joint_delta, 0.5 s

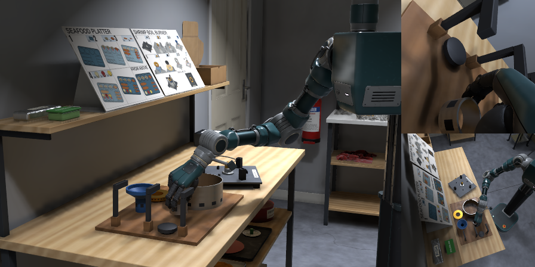R joints 22 34 -40 95 30 -49 -17, 566 -121 877, 28 -20 -94, 65 76 3, 49, tips 15 15 124, 24 79 126, 7 79 125, -10 40 59, -21 40 54. Torso joints 833. Base. Camera 590 1384 1390, -6 -98 -19, -100 6 0

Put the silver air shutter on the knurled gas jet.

R506506504518506481505485t501518497i499491499m500491498r499502498l500502497 B500500500
